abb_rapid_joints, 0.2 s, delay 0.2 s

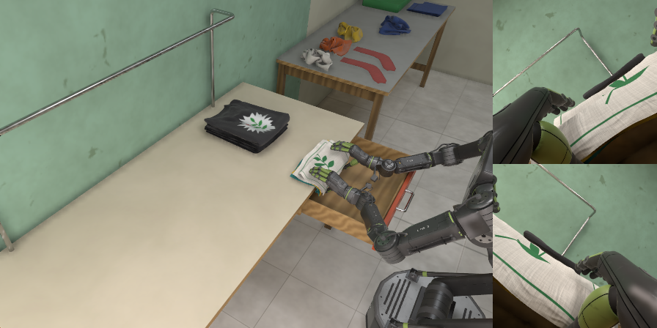R joints 31 32 -56 88 -61 -40 105, 629 -149 793, 83 7 -55, 55 4 83, 96, tips 15 -12 123, 21 106 124, 4 106 125, -13 106 122, -28 104 102. L joints 43 21 -76 81 -55 -55 106, 634 48 793, 84 -7 -54, -54 5 -84, 96, tips 15 13 123, 21 -104 125, 4 -106 125, -13 -107 122, -28 -104 102. Torso joints 339. Base. Camera 205 1360 1968, 40 -66 -63, -84 -54 3
T_ROB_R: MoveAbsJ [30.7,31.8,-56.1,88.1,-60.8,-40.2,105.0], vmax, fine, tool0;
T_ROB_R: g_MoveTo 96.0;
T_ROB_R: Set_thumb [14.7,-12.0,123.0];
T_ROB_R: Set_index [21.3,105.7,124.1];
T_ROB_R: Set_middle [4.1,106.4,125.4];
T_ROB_R: Set_ring [-12.8,106.4,121.6];
T_ROB_R: Set_little [-28.1,104.5,102.0];
T_ROB_L: MoveAbsJ [43.5,21.4,-75.7,81.2,-54.7,-55.2,106.4], vmax, fine, tool0;
T_ROB_L: g_MoveTo 96.0;
T_ROB_L: Set_thumb [15.2,12.5,122.9];
T_ROB_L: Set_index [20.9,-103.9,124.8];
T_ROB_L: Set_middle [3.7,-106.4,125.5];
T_ROB_L: Set_ring [-12.6,-107.0,121.7];
T_ROB_L: Set_little [-28.0,-104.0,102.5];
Set_torso [338.8];
Set_base [0.0,0.0,0.0];

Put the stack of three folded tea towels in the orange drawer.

T_ROB_R: MoveAbsJ [32.8,29.9,-55.5,84.1,-61.8,-38.1,106.2], vmax, fine, tool0;
T_ROB_R: Set_thumb [14.8,-12.5,123.6];
T_ROB_R: Set_index [21.3,106.1,124.6];
T_ROB_R: Set_middle [4.1,106.6,125.4];
T_ROB_R: Set_ring [-12.7,106.6,121.5];
T_ROB_R: Set_little [-28.0,104.2,101.9];
T_ROB_L: MoveAbsJ [45.0,19.9,-74.8,77.6,-54.4,-52.9,107.2], vmax, fine, tool0;
T_ROB_L: Set_thumb [15.2,12.7,123.2];
T_ROB_L: Set_index [20.8,-105.3,124.8];
T_ROB_L: Set_middle [3.7,-106.6,125.4];
T_ROB_L: Set_ring [-12.5,-106.5,121.8];
T_ROB_L: Set_little [-27.9,-104.3,102.5];
